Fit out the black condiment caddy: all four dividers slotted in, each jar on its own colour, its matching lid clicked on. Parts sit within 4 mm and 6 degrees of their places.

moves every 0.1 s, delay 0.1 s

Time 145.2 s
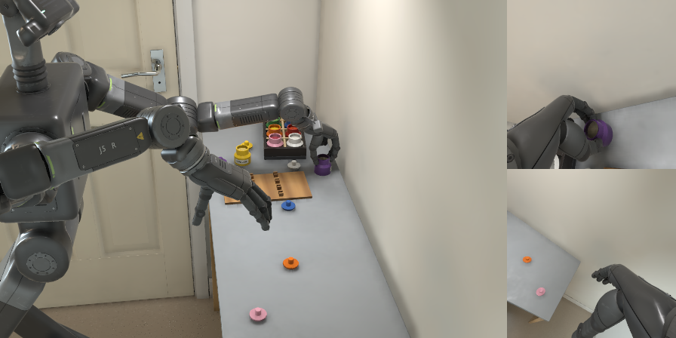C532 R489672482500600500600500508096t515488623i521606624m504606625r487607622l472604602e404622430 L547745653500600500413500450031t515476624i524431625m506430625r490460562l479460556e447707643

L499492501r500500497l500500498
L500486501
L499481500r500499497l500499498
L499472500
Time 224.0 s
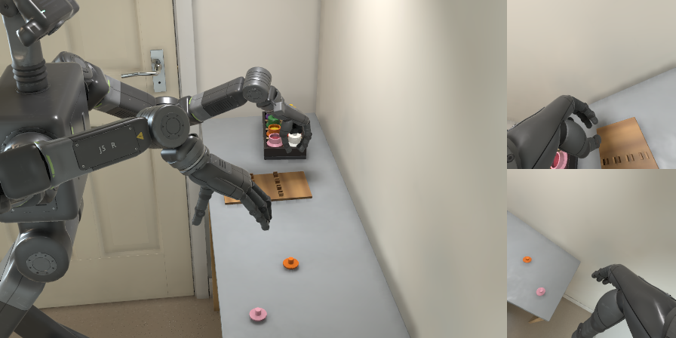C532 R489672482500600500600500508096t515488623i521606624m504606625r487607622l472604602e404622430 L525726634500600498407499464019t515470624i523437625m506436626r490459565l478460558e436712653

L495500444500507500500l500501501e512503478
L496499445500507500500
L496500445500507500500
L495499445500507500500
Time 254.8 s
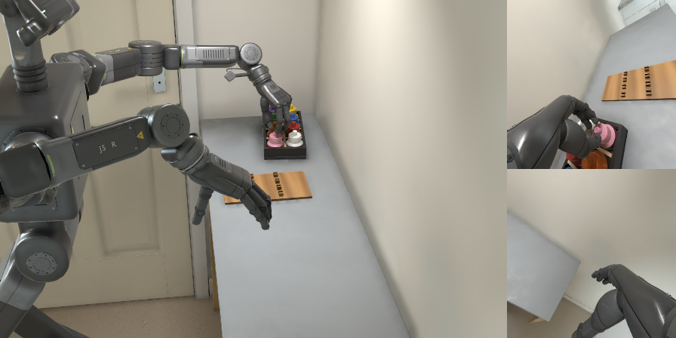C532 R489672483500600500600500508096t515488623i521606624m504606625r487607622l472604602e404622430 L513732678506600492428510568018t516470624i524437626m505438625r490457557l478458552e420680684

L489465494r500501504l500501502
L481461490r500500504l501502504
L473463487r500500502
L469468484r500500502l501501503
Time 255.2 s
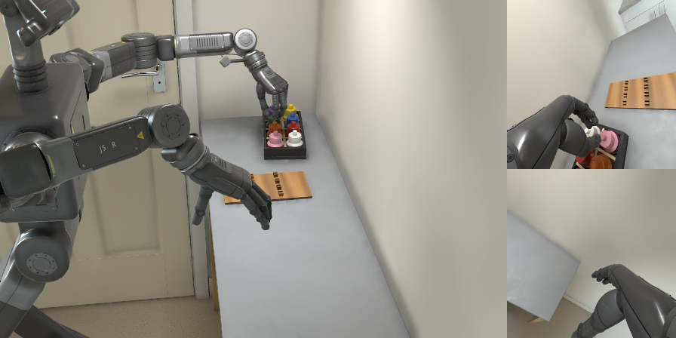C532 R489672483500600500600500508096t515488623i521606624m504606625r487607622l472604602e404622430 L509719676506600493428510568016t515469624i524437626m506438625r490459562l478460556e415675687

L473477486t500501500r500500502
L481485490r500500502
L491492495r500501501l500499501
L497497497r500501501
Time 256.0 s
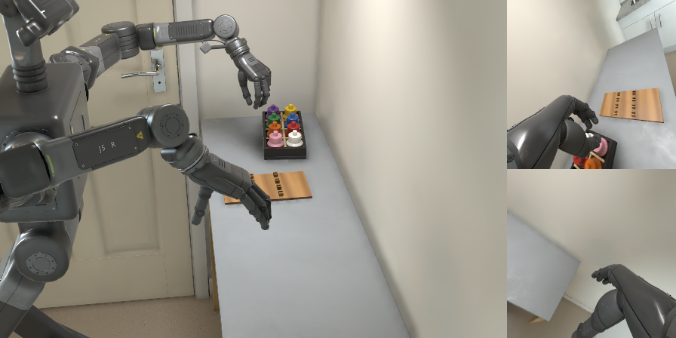C532 R489672483500600500600500508096t515488623i521606624m504606625r487607622l472604602e404622430 L497709670506600492428510568017t515469624i524437626m506438625r490460566l479461560e403670691

hold
hold
hold
hold
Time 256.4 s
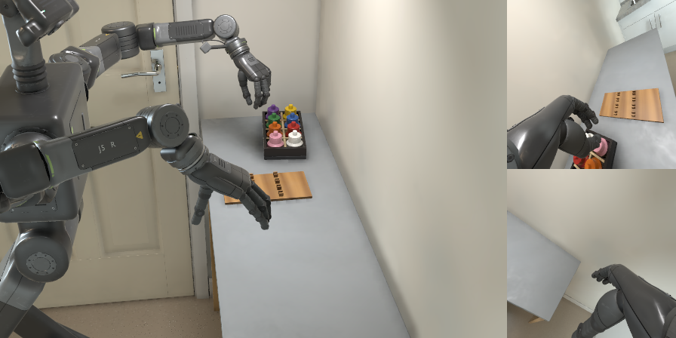C532 R489672482500600500600500508096t515488623i521606624m504606625r487607622l472604602e404622430 L497708670506600492428510568017t515469624i524437626m506438625r490460566l479461560e403670691

hold
hold
hold
hold
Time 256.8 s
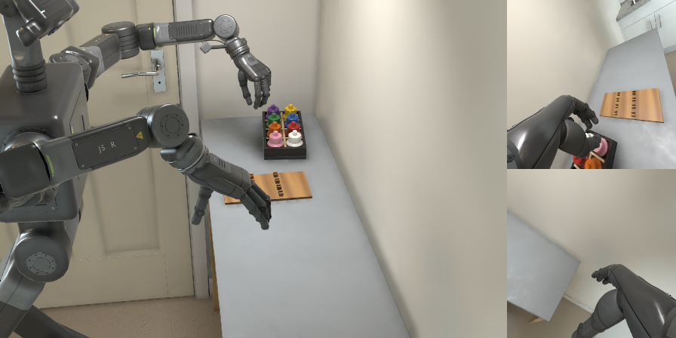C532 R489672482500600500600500508096t515488623i521606624m504606625r487607622l472604602e404622430 L497709670506600492428510568017t515469624i524437626m506438625r490460566l479461560e403670691

done
